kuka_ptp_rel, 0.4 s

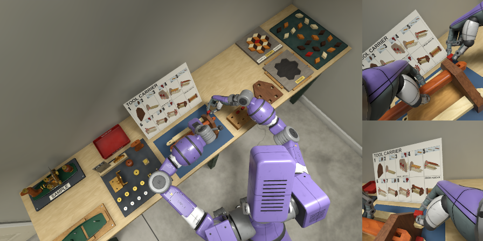R joints 91 29 -44 74 82 -62 30, 649 -46 134, -20 68 -71, 97 23 -5, 2, tips 16 33 123, 17 55 125, 7 45 63, -10 43 56. L joints 125 32 -88 105 61 -89 82, 563 66 156, -4 -1 -100, -99 -16 4, 18, tips 17 -34 125, 22 -68 125, 3 -66 124, -10 -40 66. Torso joints 386. Base. Camera 185 222 1349, 36 -7 -93, -38 -92 -8

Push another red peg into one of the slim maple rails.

R: PTP_REL {A1 -0.01, A2 -0.81, A3 -0.94, A4 0.25, A5 -1.41, A6 0.05, A7 1.36}
R: GRIP(0.0)
L: GRIP(3.0)
